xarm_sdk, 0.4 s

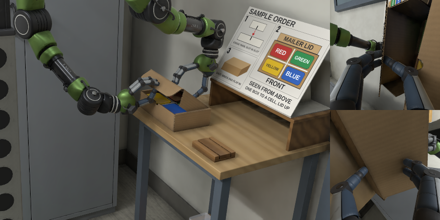R 558 -83 96, -69 1 -72, -70 23 68, 79, tips 0 -48 146, 12 48 147, -12 48 147. L 429 -86 122, 86 -22 47, 48 -1 -88, 0, tips 0 2 143, 12 -12 146, -12 -12 146. Base. Camera -434 -1483 706, 50 78 -38, 85 -52 7
right.set_servo_cartesian([557.8, -82.6, 96.1, 136.8, -8.8, -99.8])
right.set_gripper_position(532)
right.move_thumb(0.0, -48.3, 145.6)
right.move_index(11.5, 47.5, 146.6)
right.move_middle(-11.5, 48.0, 146.6)
left.set_servo_cartesian([429.1, -85.7, 122.4, -62.1, 5.5, -101.4])
left.set_gripper_position(0)
left.move_thumb(0.0, 1.8, 142.7)
left.move_index(11.5, -12.4, 145.5)
left.move_middle(-11.5, -12.4, 145.6)
base.move(0.0, 0.0, 0.0)

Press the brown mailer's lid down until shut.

right.set_servo_cartesian([551.1, -82.9, 95.2, 137.5, -8.6, -100.0])
right.set_gripper_position(427)
right.move_thumb(0.0, -34.3, 145.6)
right.move_index(11.5, 47.6, 146.3)
right.move_middle(-11.5, 48.1, 146.3)
left.set_servo_cartesian([438.9, -86.5, 110.8, -72.3, 3.6, -102.1])
left.move_thumb(0.0, -7.6, 138.4)
left.move_index(11.5, 6.3, 136.2)
left.move_middle(-11.5, 4.7, 137.5)
